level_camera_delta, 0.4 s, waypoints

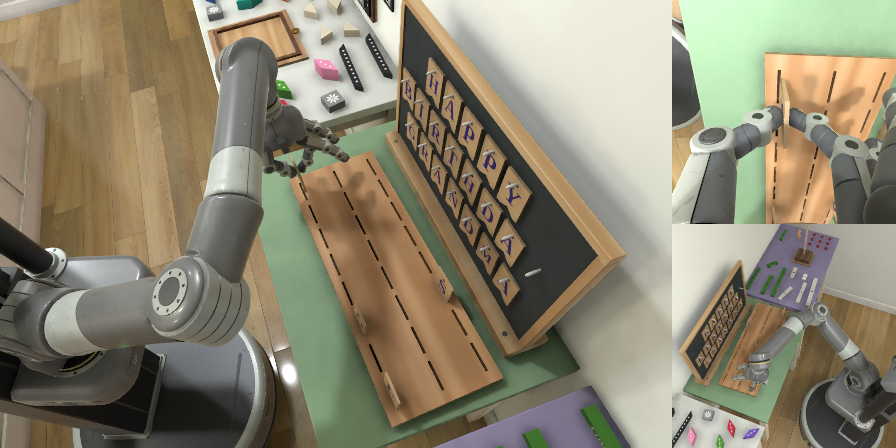R -151 735 610, 13 99 4, 92 -14 36, 0, tips 0 -12 176, 30 106 171, 0 12 178, -30 106 171. Base. Camera 851, -7 85 53, 100 8 0

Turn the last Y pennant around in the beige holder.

R493518481512500470499t500504499i500500500m500494498r500500500 B500500500
